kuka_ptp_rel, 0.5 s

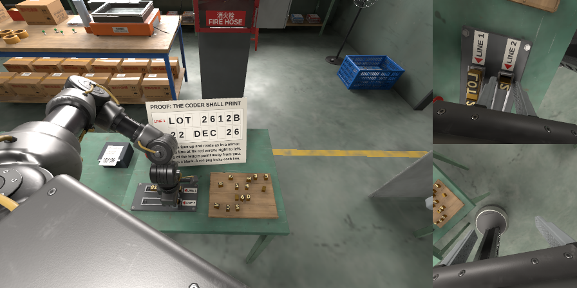R joints -34 145 34 124 -53 27 165, 440 -318 395, 0 0 -100, 0 -100 0, 110. L joints 71 49 -121 120 -54 -32 -90, 320 323 27, 0 0 -100, -90 -44 0, 33. Torso joints 911. Base. Head 28 50. Camera 118 36 743, 57 30 -77, 47 -88 0

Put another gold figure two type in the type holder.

L: PTP_REL {A1 2.26, A2 0.59, A3 0.30, A4 2.79, A5 -2.68, A6 0.65, A7 2.75}
